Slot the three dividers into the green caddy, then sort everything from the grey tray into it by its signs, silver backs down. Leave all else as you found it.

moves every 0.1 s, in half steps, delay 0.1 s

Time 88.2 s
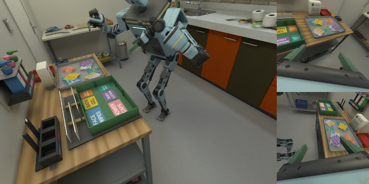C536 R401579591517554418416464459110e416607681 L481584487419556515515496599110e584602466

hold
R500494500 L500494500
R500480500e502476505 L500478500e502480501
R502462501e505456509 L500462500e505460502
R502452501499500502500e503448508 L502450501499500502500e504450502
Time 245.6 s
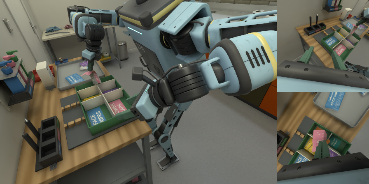C536 R424592434461591511529501596001e406532493 L481579334424557531537499593060e596527332

hold
hold
Re498508499
Re496524498
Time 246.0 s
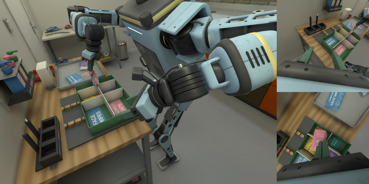C536 R424592434461591511529501596001e406532493 L481579334424557531537499593060e596527332

Re496532500
R501498498499498502500e496532498
R509500495500492500500e499528493
R520498489500482500500e501518487
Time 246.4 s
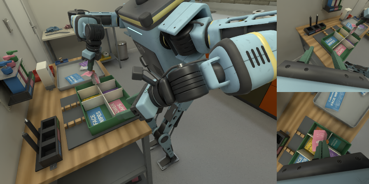C536 R424592434460591511529501596001e405538493 L481579334424557531537499593060e596528332

R531492483500474500500
R539494480503468499500
R540494478502464501500
R542494479500464500500
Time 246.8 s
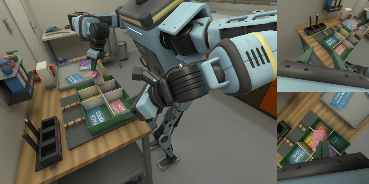C536 R430591430459591504511500599001e406540489 L481579334424557531537499593060e596528332

R542492479501464498500
R542492479501464498500
R542494479501464498500
R542494479501464498500
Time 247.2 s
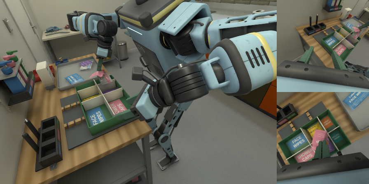C536 R439589426460591494483500599001e407539484 L481579334424557531537499593060e596528332

R542492479500466500500
R539500480500468500500
R534524487501478498500
R528546490501488498500
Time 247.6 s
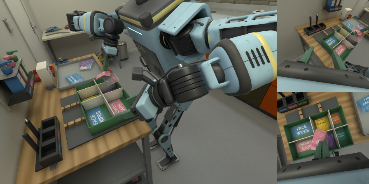C536 R448588421463591484458499591001e409538478 L481579334424557531537499593060e596528332

R523552488
R522546479
R525532463e520514454
R529520449498500499500e524506449
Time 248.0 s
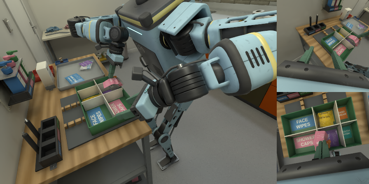C536 R454599418464592482453499588001e411545472 L481579335424557531537499593060e596528332

R530516447
R530518447500500500500
R526526450
R525530454
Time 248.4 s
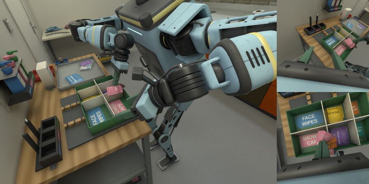C536 R460603406464592482453499588001e418547460 L481579334424557531537499593060e596528332

R522536459
R520538463
R516538468
R514540473
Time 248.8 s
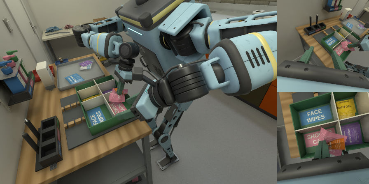C536 R465611397464592482453499588001e424552452 L481579334424557531537499593060e596528332

R512538477
R512534477
R511530479
R511526481
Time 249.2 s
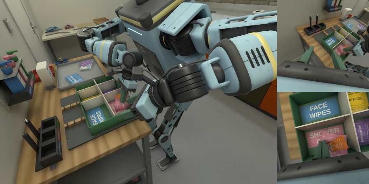C536 R468620391464592482453499588001e428557448 L481579334424557531537499593060e596528332

R509524484
R507520488498500499513e511520494
R505510493e505516498
R501502498500500500500e503506499
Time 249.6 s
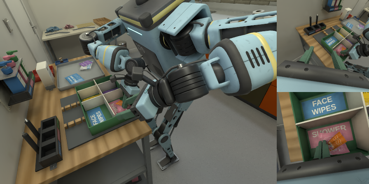C536 R470625387464592482453499588007e431561445 L481579334424557531537499593060e596528332

hold
hold
hold
hold
